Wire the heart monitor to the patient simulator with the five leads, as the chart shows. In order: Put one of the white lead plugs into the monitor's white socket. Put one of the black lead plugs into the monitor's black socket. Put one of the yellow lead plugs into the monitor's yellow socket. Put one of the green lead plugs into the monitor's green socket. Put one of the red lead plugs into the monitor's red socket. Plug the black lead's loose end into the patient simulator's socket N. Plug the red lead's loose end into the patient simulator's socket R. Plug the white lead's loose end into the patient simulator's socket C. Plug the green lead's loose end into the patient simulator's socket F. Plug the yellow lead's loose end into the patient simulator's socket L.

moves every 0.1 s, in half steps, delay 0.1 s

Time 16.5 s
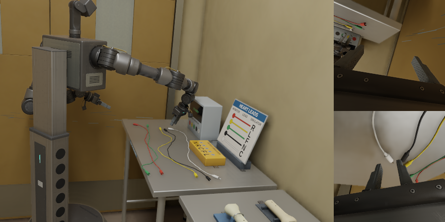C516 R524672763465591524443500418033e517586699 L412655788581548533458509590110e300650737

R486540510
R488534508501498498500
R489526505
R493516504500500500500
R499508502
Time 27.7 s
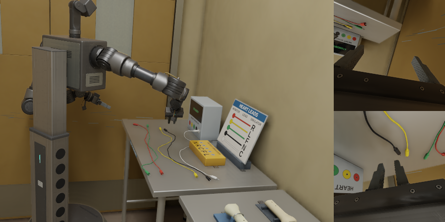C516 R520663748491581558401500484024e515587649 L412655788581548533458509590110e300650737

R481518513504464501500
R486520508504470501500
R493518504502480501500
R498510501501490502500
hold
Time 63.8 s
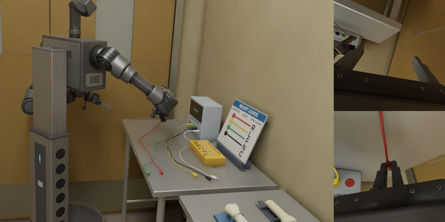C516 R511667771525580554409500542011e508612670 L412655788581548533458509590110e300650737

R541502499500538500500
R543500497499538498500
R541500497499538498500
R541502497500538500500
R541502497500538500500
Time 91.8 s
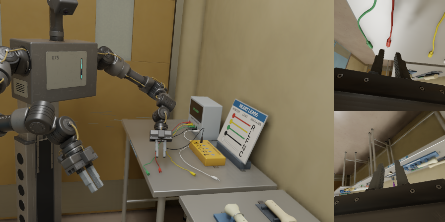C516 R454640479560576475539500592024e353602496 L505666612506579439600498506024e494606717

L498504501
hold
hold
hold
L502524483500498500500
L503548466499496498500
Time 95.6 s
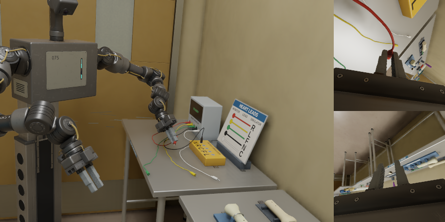C516 R454640479560576475539500592024e353602496 L523654638551571451555430455011e489590737

L523494533525510477500
L523494533527510476500
L523496533527510476500
L523496533527510478500
L523494533530510480500
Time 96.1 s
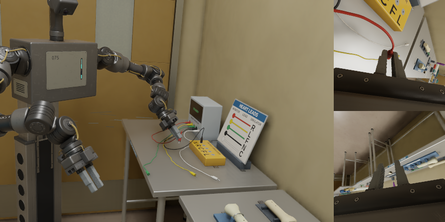C516 R454640479560576475539500592024e353602496 L530652648563568463531434432011e488587740

L523494533530510482500
L528496536530510482500
L541500539533510483500
L552504540533508485500
L563506543534508487500
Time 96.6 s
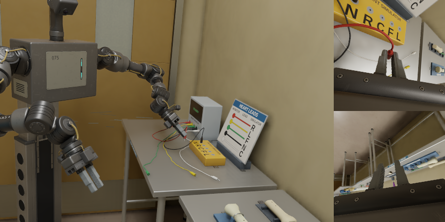C516 R454640479560576475539500592024e353602496 L538651656571566475515451414011e488585741

L568510546534510487500
L570510543534510489500
L567508542535508491500
L564508537535506491500
L555508529533506493500
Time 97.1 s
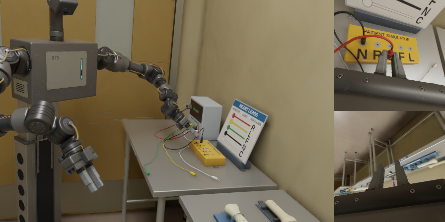C516 R454640479560576475539500592024e353602496 L558654669577563491502483401011e490587738

L538506519526504495500
L523504510516502498500
L510502506
hold
hold
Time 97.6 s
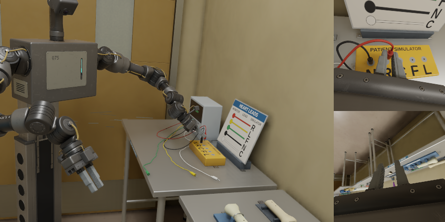C516 R454640479560576475539500592024e353602496 L566655673579562499499500400011e491589735

hold
L501510498500502500500
L501518498
L500522500
L498524501
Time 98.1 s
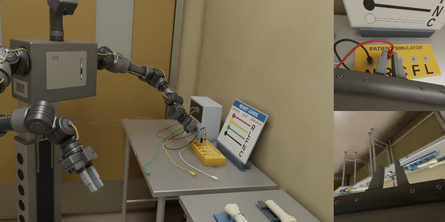C516 R454640479560576475539500592024e353602496 L566658673579562498498500400011e491590735

L498524501
L500522500
L500520500
L498522501501500502500
L500526500499500504500
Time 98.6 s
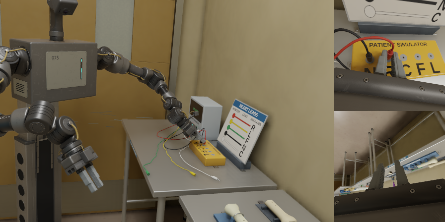C516 R454640479560576475539500592024e353602496 L566664673579561499498500400011e491593733

L500530500500500506500
L500538500500502508500
L500540500
L500534500
L500524500502502508500
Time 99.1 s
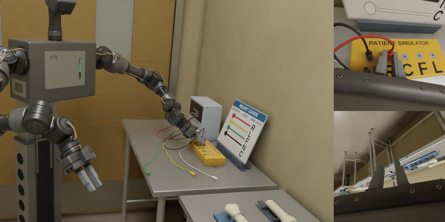C516 R452639479560576475539499592024e353602496 L566665673579561498499499400011e490595733

L500510500501502504500
L499496498500502500500
L499494498
L499492498500500500500
hold
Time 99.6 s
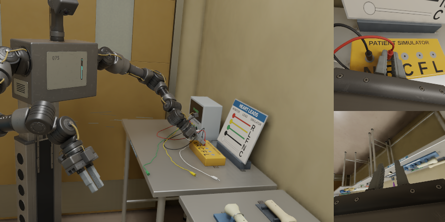C516 R454640479560576475539500592024e353603496 L566665673579561498498500400011e490594734

hold
L499492498499500498513
hold
hold
hold
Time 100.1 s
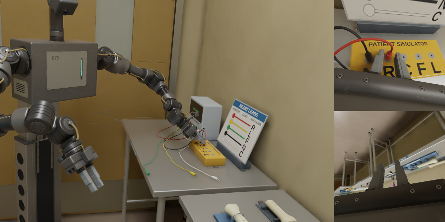C516 R454639479560576475539500592024e353602496 L566664672579561498498500400024e490593733

L499502502
L494492502498500501500
L488480501496498501500
L481466497488494501500
L475460490478490502500
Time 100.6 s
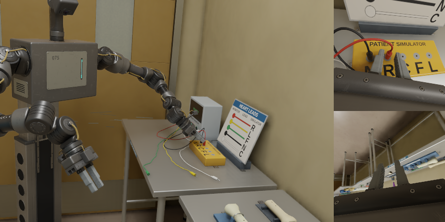C516 R454640479560576475539500592024e353602496 L564661673579561498499497400024e490592735

L474458482472486503500
L477462475468482504500
L486476471467482507500
L493490465467482507500
L498500463467484507500
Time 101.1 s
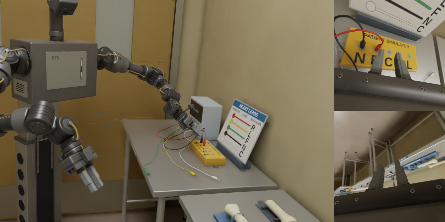C516 R454640479560576475539500592024e353602496 L558652666577563491514470406024e490588737

L500506463467484507500e505516482
L502506462467482507500
L502506462469482508500
L501506465469482508500
L500506463467482509500
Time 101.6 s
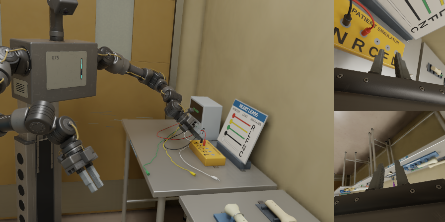C516 R454640479560576475539500592024e353602496 L559654655574565484534443425024e491595732

L502506462470482510500
L502508462470482510500
L502506462470482510500
L501506465470482512500
L500504463470482512500
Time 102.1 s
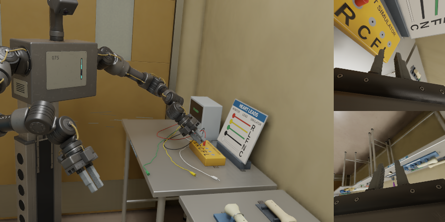C516 R454640479560576475539500592024e353602496 L559655646571566478549430449024e491601727

L500504463470480512500
L503506464471480514500
L502506462471482514500
L502506462473482514500
L500506463473480514500
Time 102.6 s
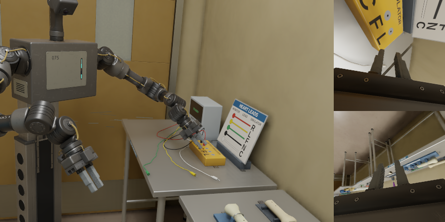C516 R454640479560576475539500592024e353602496 L560657636567568471565427480024e491608720

L501504465473480514500
L500506463473480516500
L503506464473480516500
L502506462473480516500
L502506462474480517500
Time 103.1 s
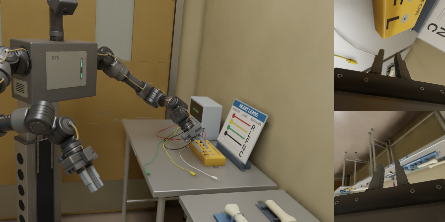C516 R454640479560576475539500592024e353602496 L560659626563570466576436511024e490615711

L500504463476480517500
L501504465476480517500
L503506464476480519500
L502506462476480519500
L500504463476478519500
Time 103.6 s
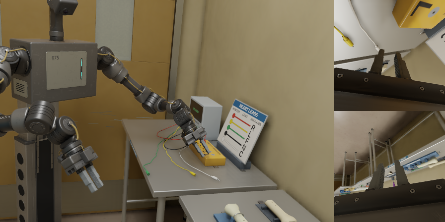C516 R454640479560576475539500592024e353602496 L561660615558572461581456540024e489621700

L500506463476478519500
L502506462478478518500
L503510464478478518500
L502514468479480520500
L499520473480480520500
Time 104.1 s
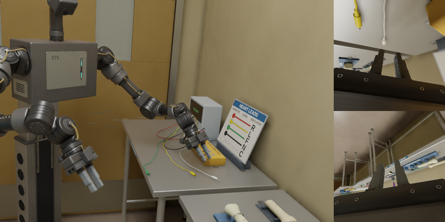C516 R454640479560576475539500592024e353602496 L561663605553573457576482563024e488625689

L501522479482480517500
L501520487487484514500
L501512496492492508500
L499506498
Le503498505
